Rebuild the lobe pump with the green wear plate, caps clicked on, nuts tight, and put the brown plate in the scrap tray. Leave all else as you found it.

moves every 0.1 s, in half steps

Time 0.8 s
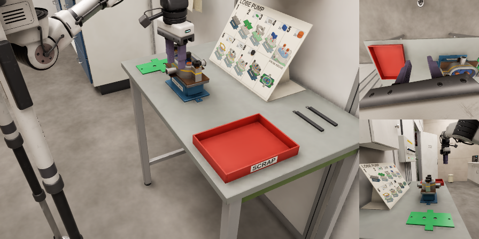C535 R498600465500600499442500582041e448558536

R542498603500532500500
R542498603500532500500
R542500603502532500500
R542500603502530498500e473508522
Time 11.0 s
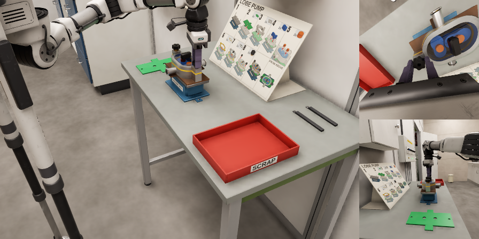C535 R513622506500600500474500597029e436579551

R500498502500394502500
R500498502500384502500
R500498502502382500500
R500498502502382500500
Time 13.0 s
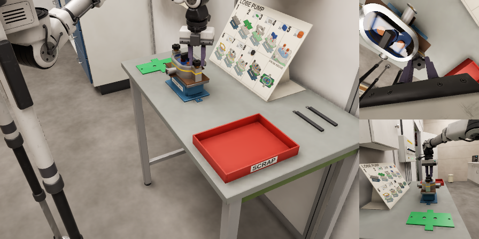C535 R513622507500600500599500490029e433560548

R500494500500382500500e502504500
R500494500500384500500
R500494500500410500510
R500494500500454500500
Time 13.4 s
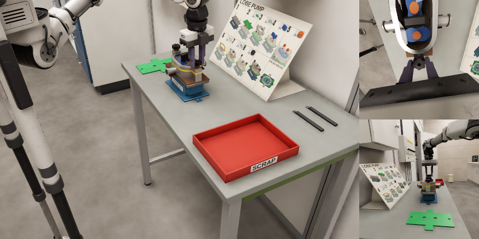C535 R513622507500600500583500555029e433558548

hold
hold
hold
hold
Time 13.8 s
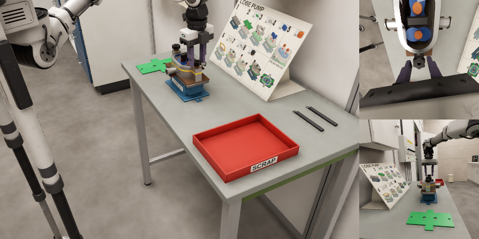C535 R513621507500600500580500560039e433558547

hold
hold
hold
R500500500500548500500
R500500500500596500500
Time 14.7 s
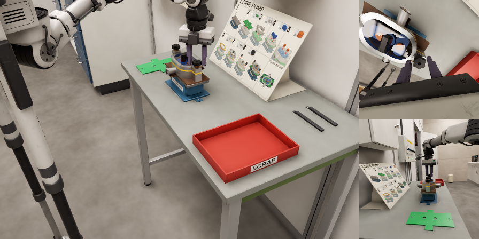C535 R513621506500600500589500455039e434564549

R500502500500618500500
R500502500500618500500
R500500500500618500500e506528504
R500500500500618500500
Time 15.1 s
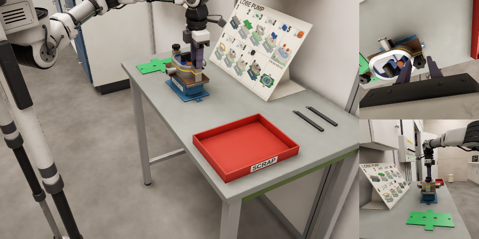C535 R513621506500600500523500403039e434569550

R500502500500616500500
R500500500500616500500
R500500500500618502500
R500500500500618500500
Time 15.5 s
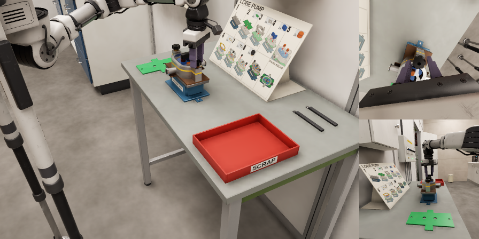C535 R513621507500600500449500414039e435574551

R500502500500618500500
R500502500500618500500
R500500500500618500500
R500500500500618500500
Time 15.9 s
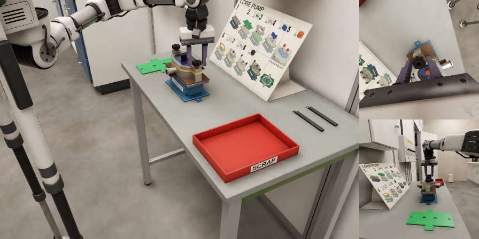C535 R513622507500600500400500494039e436577551

R500500500500618502500e502496498
R500502500500616502500e500488498
R500500500500616500500
R500500500498618500500
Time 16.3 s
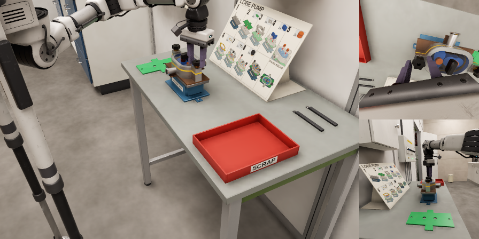C535 R513622507500600500424500565039e436576551

R500500500498618500500
R500502500500610500460
R500500500500570500500
hold
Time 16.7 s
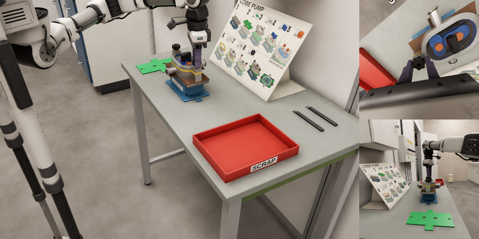C535 R513622506500600500488500599030e436579551

R500500500
R500500502502492500500
R500500500502452500500
R500500500502408500500
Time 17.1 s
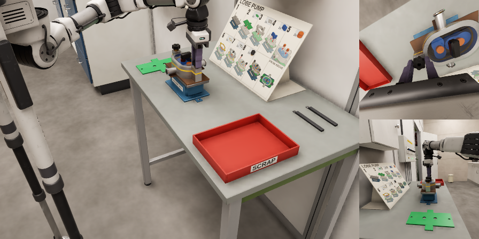C535 R513622506500600500465500594029e436578551

R500500502502386500500
R500498502502382500500
R500498502502382500500
R500498502502382500500
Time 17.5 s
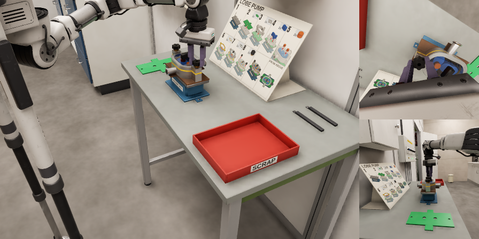C535 R513622506500600500410500544029e435575551

R500498502502382502500
R500498502502382502500
R500498502502382502500e500484496
R498498502500382502500
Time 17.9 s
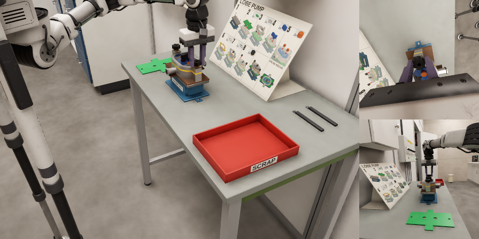C535 R513622506500600500414500450029e435571551

R498498502500382502500
R498496502500382502500
R498496502500382502500
R498496502500382502500
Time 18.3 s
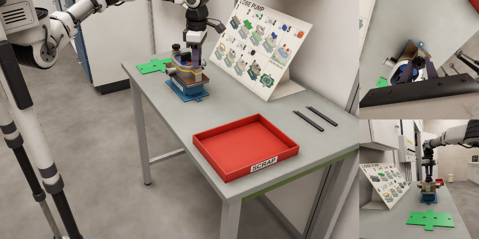C535 R513622506500600500483500401029e434566550

R498496502500382502500
R498496500500382502500e498478494
R498496500500382500500
R498496500500382500500
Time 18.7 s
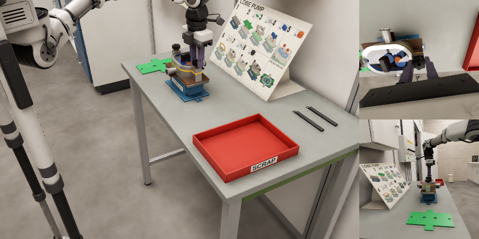C535 R513622506500600500556500417029e433561548

R498494500500382502500e500498498
R498494500500382502500
R498494500500382500500e498492498
R498494500500382500500e502504502
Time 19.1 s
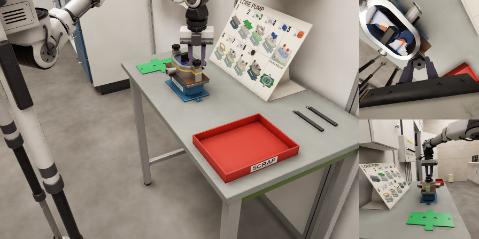C535 R513622507500600500600500501029e433559548

R500494500500382500500
R500494500500390500510e498484494
R500494500500430500500
hold
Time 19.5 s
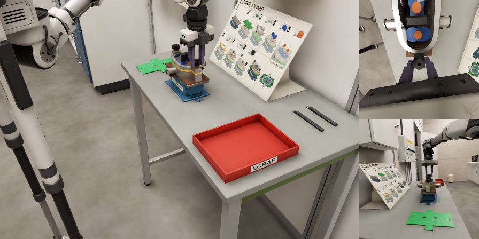C535 R513622507500600500580500560029e433558547

hold
hold
hold
hold
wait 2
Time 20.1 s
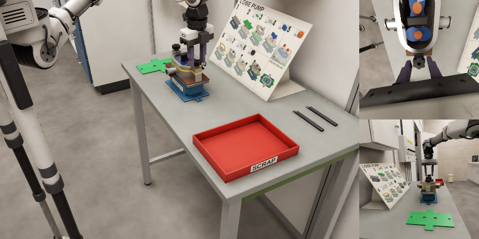C535 R513621507500600500580500560039e433558547

R500500500500548500500
R500500500500596500500
R500502500500616500500
R500502500500618500500
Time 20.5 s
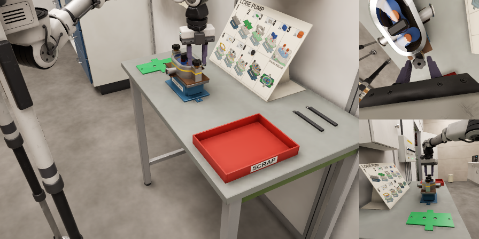C535 R513621507500600500600500508039e433562549

R500502500500618500500
R500500500500618500500
R500500500500618500500
R500500500500618500500
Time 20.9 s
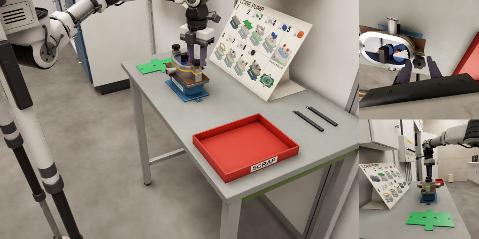C535 R513621507500600500570500429039e434567550

R500500500500618500500
R500502500500616500500
R498502500500616500500
R500500500500618500500
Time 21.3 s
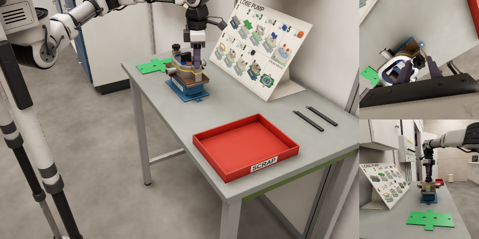C535 R513621506500600500491500400039e435571550

R500500500500618500500
R500500500500618500500
R500500500500618500500
R500502500500618502500
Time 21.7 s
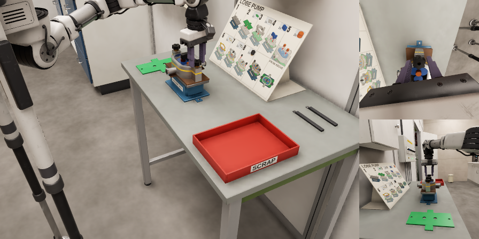C535 R513621507500600500418500443039e435575551

R500502500500618502500
R500500500498618500500
R500500500498616500500e498492500
R500502500500616500500
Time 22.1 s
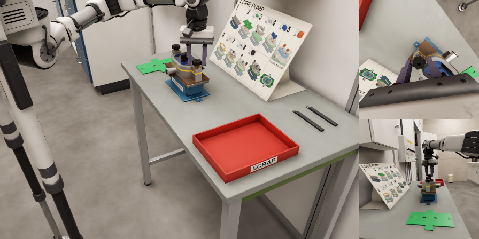C535 R513621507500600500404500527039e436576551

R500500500500618500500
R500500500500618500500
R500500500500618500500
R500502500500610500460
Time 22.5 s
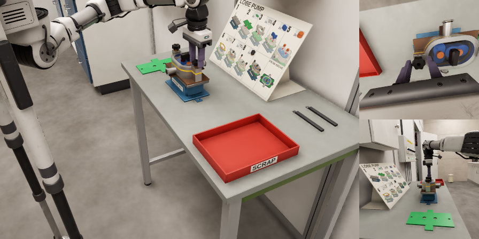C535 R513621507500600500458500591039e436578551

R500500500500570500500
R500500500
hold
R500500500500492500500
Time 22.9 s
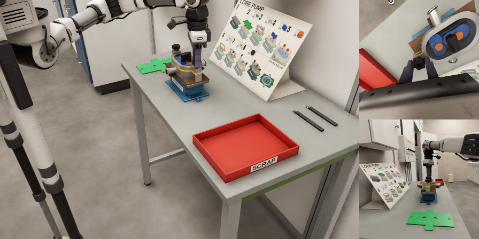C535 R513622506500600500488500599030e436579551

R500500500500452500500
R500500502500408500500
R500498502500386500500
R500498502502382500500
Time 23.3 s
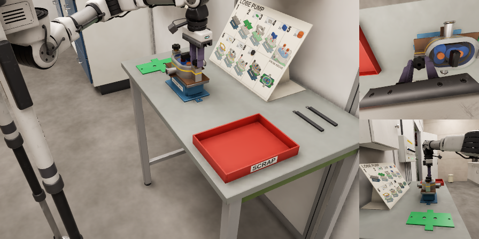C535 R513622506500600500446500584029e436577551

R500498502502382500500
R500498502500382500500
R500498502500382500500
R500498502502382500500
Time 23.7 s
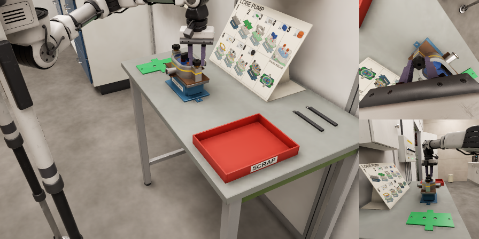C535 R513622506500600500401500513029e435573551

R500498502502382500500e498484498
R498496502500382500500
R498496502500382502500
R498496502502382502500
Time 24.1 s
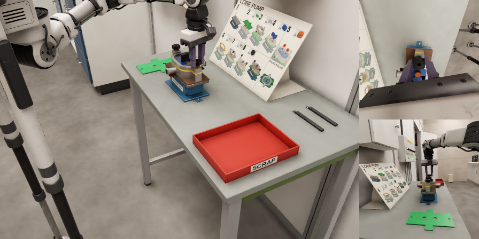C535 R513621506500600500434500425029e434569550

R498496502500382502500
R498496502500382502500
R498496502500382502500
R498496500500382502500
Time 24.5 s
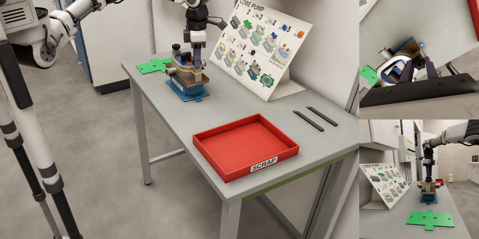C535 R513621506500600500516500401029e433564549

R498496500500382502500e498476492
R498494500500382502500
R498494500500382502500e500500500
R498494500500382500500e502504500
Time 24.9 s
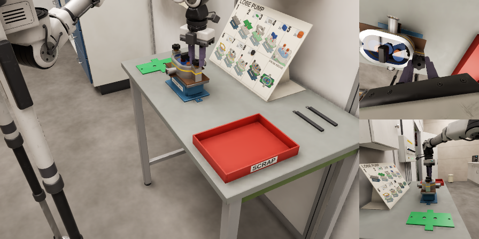C535 R513621506500600500580500440029e433560548

R498494500500382500500
R498494500500382502500e502500498
R500494500500382502500e502502500
R500494500500390500510
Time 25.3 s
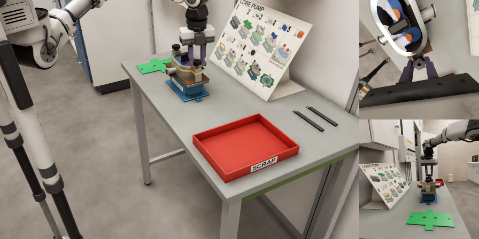C535 R513621507500600500594500533029e433560548

R500494500500430500500
hold
hold
R498500500500500502500
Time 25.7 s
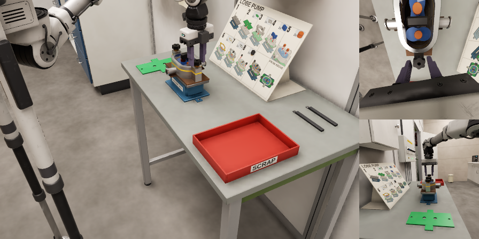C535 R513620507500600500580500560039e432558547

hold
R500500500
hold
hold
R500500500500548500500
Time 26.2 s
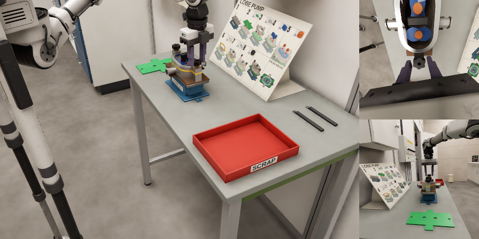C535 R513620507500600500580500560039e433558547

R500500500500598500500
R500502500500616500500
R500502500500618500500
R500502500500618500500
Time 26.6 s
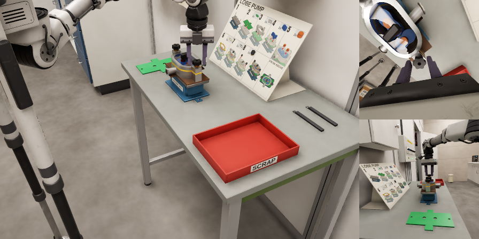C535 R513621507500600500599500486039e434563549

R500500500500618500500e504532508
R500500500498618500500
R500502500498618500500
R500502500500618500500
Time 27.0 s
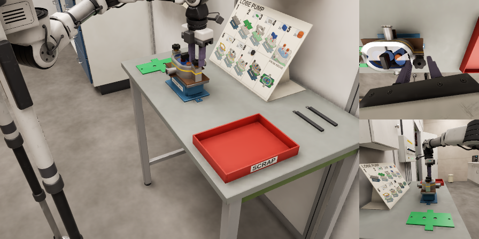C535 R513621507500600500553500415039e434569550

R500500500500618500500
R500500500500616500500
R500500500500616500500
R500502500500618500500
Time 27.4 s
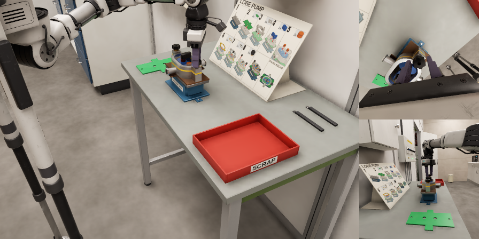C535 R513621507500600500480500402039e435573551

R500500500500618500500
R500500500500618500500
R500502500498618500500
R500502500498618500500
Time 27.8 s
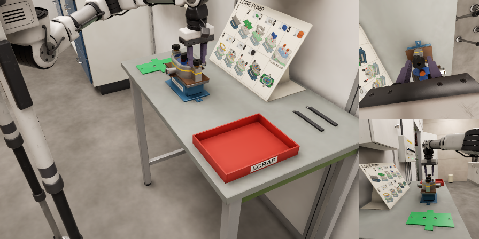C535 R513621507500600500407500463039e436576551

R500500500500618500500
R500500500500618500500e500488498
R500500500500616500500
R500500500500616500500
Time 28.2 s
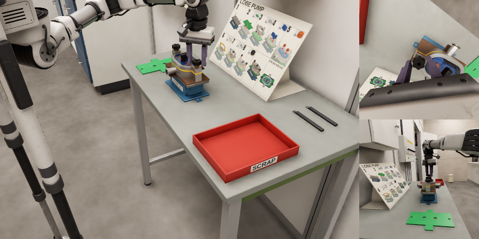C535 R513621507500600500412500547039e436576551

R500502500500618500500
R500502500500618500500
R500500500500610500460
R500500500500570500500
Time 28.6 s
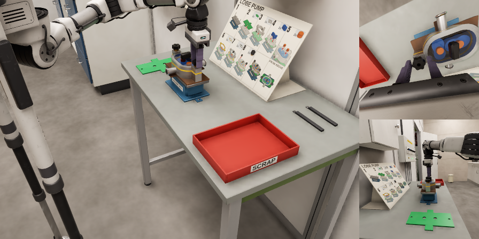C535 R513621507500600500477500597039e436579551

R500500500
hold
hold
hold
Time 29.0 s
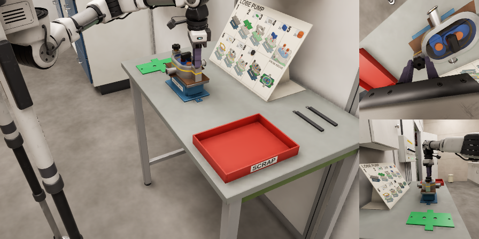C535 R513621506500600500488500599030e436579551

R500500500500492500500e500486498
R500500500500452500500e492458498
R500500502502408500500
R500498502502386500500
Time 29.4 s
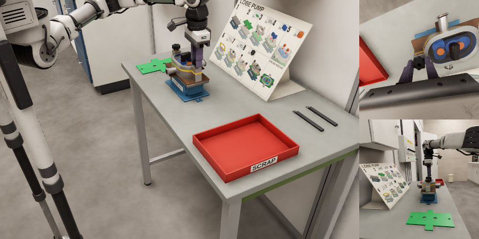C535 R513621506500600500465500594030e435573551

R500498502500382500500
R500498502502382500500
R500498502502382500500
R500498502500382500500
